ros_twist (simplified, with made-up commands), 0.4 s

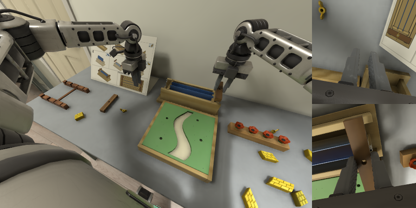R 571 -47 990, 0 0 -100, 3 -100 0, 23. L 472 308 973, 0 0 -100, 100 3 0, 16. Base. Head 26 47. Camera 112 35 1298, 61 30 -73, 44 -90 0

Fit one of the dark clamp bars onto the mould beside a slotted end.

right_twist: {linear: {x: 0.015, y: -0.027, z: -0.034}, angular: {x: 0.02, y: 0.01, z: 0.00}}
right_gripper: {position: 0.000}
left_twist: {linear: {x: 0.000, y: 0.000, z: 0.000}, angular: {x: 0.00, y: 0.00, z: 0.00}}
left_gripper: {position: 0.016}
cmd_vel: {linear: {x: 0.000, y: 0.000}, angular: {z: 0.000}}
head: {pan: 0.00, tilt: 0.00}
